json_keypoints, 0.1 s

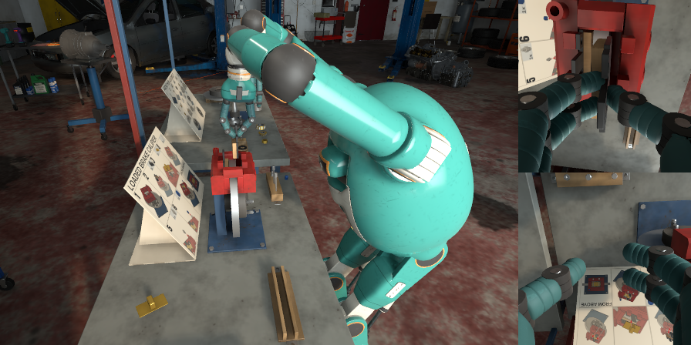R 357 -241 374, 0 0 -100, 0 100 0, 30, tips 0 -24 146, 12 22 146, -12 22 146. L 428 -43 350, 9 0 -100, -100 1 -9, 0, tips 0 8 145, 12 -8 147, -12 -8 146. Base. Camera 457 784 686, -10 -86 -49, -99 11 -1
{"right": {"points": [357.0, -241.0, 494.3, 357.0, -265.7, 374.3, 357.1, -216.1, 374.3], "thumb": [0.0, -24.1, 145.7], "index": [11.5, 22.5, 146.3], "middle": [-11.5, 22.5, 146.3]}, "left": {"points": [417.5, -43.6, 469.8, 418.1, -43.3, 349.3, 438.0, -43.5, 351.1], "thumb": [0.0, 7.8, 144.8], "index": [11.5, -8.0, 146.8], "middle": [-11.5, -8.0, 146.0]}, "base": [0.0, 0.0, 0.000]}

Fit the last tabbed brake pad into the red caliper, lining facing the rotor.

{"right": {"points": [357.0, -240.9, 494.3, 357.0, -265.6, 374.3, 357.1, -215.9, 374.3], "index": [11.5, 22.9, 146.3], "middle": [-11.5, 22.9, 146.3]}, "left": {"points": [415.5, -42.5, 457.8, 414.9, -43.4, 337.4, 435.1, -43.7, 339.0], "thumb": [0.0, -15.5, 131.2], "index": [11.5, 11.9, 136.9], "middle": [-11.5, 9.5, 136.7]}}
